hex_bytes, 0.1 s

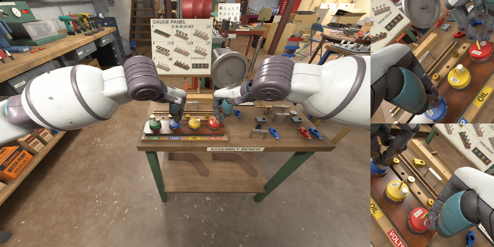R 142 362 430, -3 100 6, -42 -7 90, 0, tips 20 52 152, 25 67 155, 9 56 80. L -30 361 430, 3 100 6, -43 7 -90, 0, tips 20 -48 154, 25 -63 154, 9 -54 87. Base. Head 0 43. Camera 451, 0 68 73, 100 0 0

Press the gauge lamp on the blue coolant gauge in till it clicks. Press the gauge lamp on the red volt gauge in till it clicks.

8008047B3800800800FFF8008008008008008008008008008007FD7C0800800800FFF800800800800800800800800800800800800800800
